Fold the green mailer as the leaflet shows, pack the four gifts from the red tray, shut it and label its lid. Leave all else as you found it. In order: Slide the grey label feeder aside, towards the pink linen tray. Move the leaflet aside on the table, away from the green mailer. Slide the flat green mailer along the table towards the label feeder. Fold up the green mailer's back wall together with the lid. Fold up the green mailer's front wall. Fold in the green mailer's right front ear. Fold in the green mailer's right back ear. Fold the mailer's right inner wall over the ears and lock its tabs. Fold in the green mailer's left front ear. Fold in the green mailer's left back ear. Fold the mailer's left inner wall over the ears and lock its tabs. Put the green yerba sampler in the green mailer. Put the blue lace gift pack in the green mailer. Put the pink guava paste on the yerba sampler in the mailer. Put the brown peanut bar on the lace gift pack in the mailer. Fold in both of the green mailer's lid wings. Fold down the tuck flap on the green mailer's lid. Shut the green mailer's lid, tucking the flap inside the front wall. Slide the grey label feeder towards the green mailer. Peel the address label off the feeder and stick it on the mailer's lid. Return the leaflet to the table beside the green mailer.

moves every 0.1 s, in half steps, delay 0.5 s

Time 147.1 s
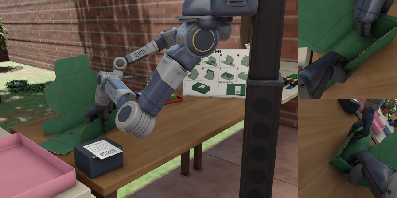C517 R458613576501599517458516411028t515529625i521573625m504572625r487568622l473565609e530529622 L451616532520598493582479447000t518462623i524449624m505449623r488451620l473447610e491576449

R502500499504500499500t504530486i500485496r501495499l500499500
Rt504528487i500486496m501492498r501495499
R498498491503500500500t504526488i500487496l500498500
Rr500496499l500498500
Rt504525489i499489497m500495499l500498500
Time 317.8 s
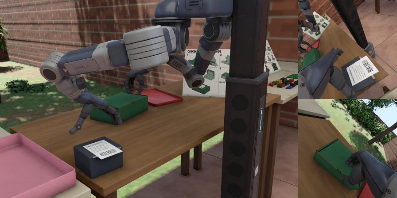C517 R482588580490599504409489540034t515522625i521572625m504572625r488572621l473574609e559581616 L460588461498600491423493437096t515536606i521370607m504370609r487371606l470376584e502519416

L503528503t500498501i500501501m500501501l500500501e494510502
L501528502t500492504i500505503m500504502
L503526500t500498501i500501501m500501500
L503518500t500497502i500502501m500502501
L503508500t500505497i500498499m500498499
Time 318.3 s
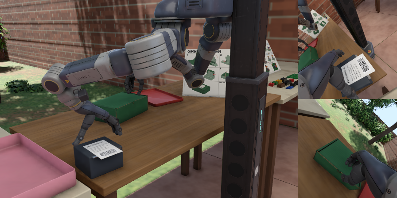C517 R482588580490599504409489540034t515522625i521572625m504572625r488572621l473574609e559581616 L461598459499600491423493437096t515531612i521376612m504376613r487376611l471380589e503526416

Lt500502499i500501500m500499500
Lt500497502i500503502m500501501
Lt500491505i500506503m500503501
Lt500492504m500503501
Lt500505497i500498500m500501501r500503502l501502502
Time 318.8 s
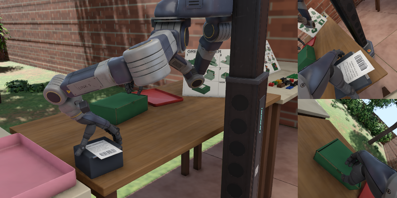C517 R482588580490599504409489540034t515522625i521572625m504572625r488572621l473574609e559580616 L460605459498600491423493437096t515527614i521378613m504378614r487376611l471380590e502528417

Li500505505m500508507r500512508l501509508
Lt500507496i500508506m500510508r500513509l501511509
Li500513508m500511508r500513508l500511509
Lt500498501i500502500m500498498r500503502l500503502
Lt500489506i500505501m500498497
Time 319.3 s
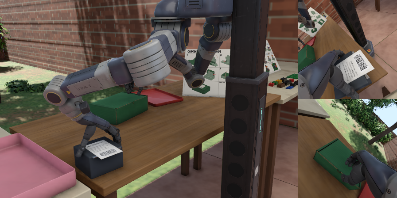C517 R482588580490599504409489540034t515522625i521572625m504572625r488572621l473574609e559580616 L460605459498600491423493437096t515524615i521383616m504380615r487376611l471381590e502528417

Lt501481510i500511502m500500497
Lt501480509i500511503m500504500
Lt500488505i500508503m500502500l499500500
Lt500482505i500514505m500506503r500505502l499506504
Lt500480505i499516506m500508503r500506502
